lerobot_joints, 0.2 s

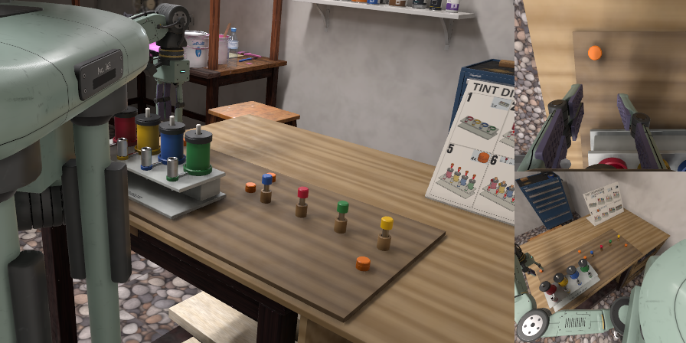R joints -30 108 80 68 -104 -107 -7, 816 -63 108, -1 0 -100, -57 -82 1, 44. Torso joints 597. Base. Camera -534 -393 498, 93 6 -36, 9 -99 6
{"j1.pos": -29.6, "j2.pos": 108.0, "j3.pos": 79.7, "j4.pos": 67.6, "j5.pos": -103.6, "j6.pos": -106.6, "j7.pos": -6.9, "grip.pos": 37, "t1.pos": 596.5, "forward.pos": 0.0, "left.pos": 0.0, "turn_left.pos": 0.0}

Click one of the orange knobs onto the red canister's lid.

{"j1.pos": -24.0, "j2.pos": 105.8, "j3.pos": 83.0, "j4.pos": 60.1, "j5.pos": -100.5, "j6.pos": -103.9, "j7.pos": -3.7, "grip.pos": 37, "t1.pos": 596.7, "forward.pos": -0.1, "left.pos": 0.0, "turn_left.pos": 0.0}
